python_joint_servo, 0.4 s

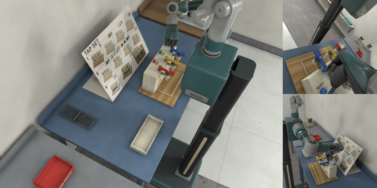R joints 59 93 -76 112 121 -82 -108, 294 -342 1009, 0 0 -100, -50 87 0, 0, tips 21 44 80, 18 45 124, 6 43 75, -10 40 67, -22 39 60. Torso joints 798. Base. Camera 11 794 2042, 22 -56 -80, -89 -45 7
arm.servo_j([1.024, 1.623, -1.335, 1.953, 2.117, -1.435, -1.882])
arm.gripper.move(0.000)
arm.move_thumb(0.021, 0.044, 0.080)
arm.move_index(0.018, 0.045, 0.124)
arm.move_middle(0.006, 0.043, 0.075)
arm.move_ring(-0.010, 0.040, 0.067)
arm.move_little(-0.022, 0.039, 0.060)
torso.move(0.798)
base.move(0.000, 0.000, 0.000)

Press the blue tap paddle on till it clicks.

arm.servo_j([1.024, 1.643, -1.329, 1.986, 2.121, -1.430, -1.871])
arm.move_index(0.019, 0.042, 0.123)
arm.move_ring(-0.010, 0.039, 0.066)
